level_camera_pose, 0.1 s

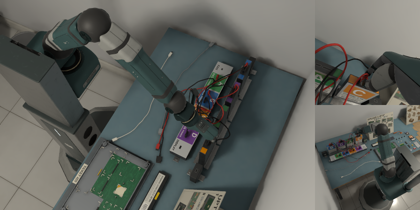R 103 1256 490, 14 99 7, 74 -6 -67, 0, tips 13 38 124, 17 55 126, 7 45 62. Base. Camera 1431, -7 89 45, 100 7 0
R526814372514599507574494433000t500500500i500500500m500500500 B500500500

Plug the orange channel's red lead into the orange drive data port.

R526814373514599507574494433000t504513496i502486495
